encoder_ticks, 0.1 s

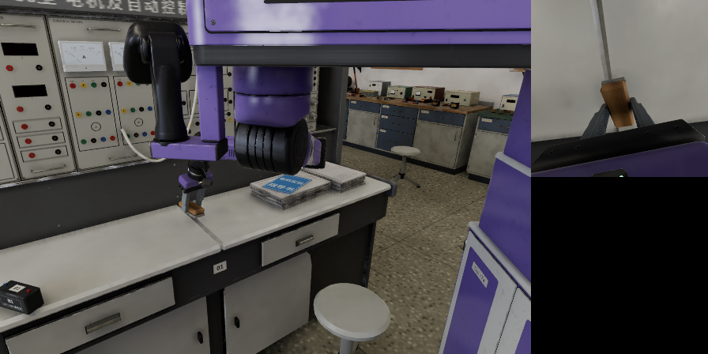R joints 107 72 -94 117 56 -80 48, 658 -391 72, 29 -22 -93, 60 80 0, 45. Torso joints 397. Camera 223 626 582, 15 -93 -35, -99 -16 0
3260,2871,974,3379,2690,1141,2596,45,397

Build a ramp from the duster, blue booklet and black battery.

3275,2844,939,3369,2638,1142,2665,36,397
